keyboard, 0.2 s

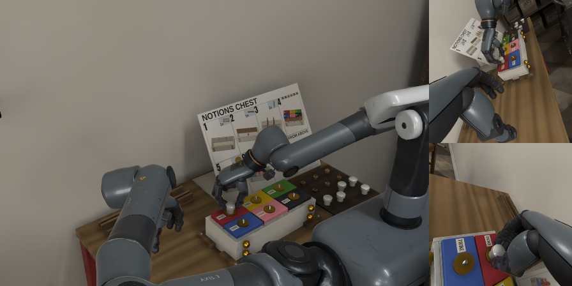R 42 817 1079, 0 100 0, -99 0 13, 19, tips 14 28 124, 25 64 125, 6 64 125, -14 43 57. L -113 727 844, 0 100 1, -43 0 -90, 66, tips 17 -6 124, 27 -88 125, 6 -88 125, -13 -40 67. Base. Camera 936, 0 50 87, 100 0 0

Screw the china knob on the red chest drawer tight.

R> s1 q8 thumb -3 -5 0 index 0 3 0 middle 0 3 0
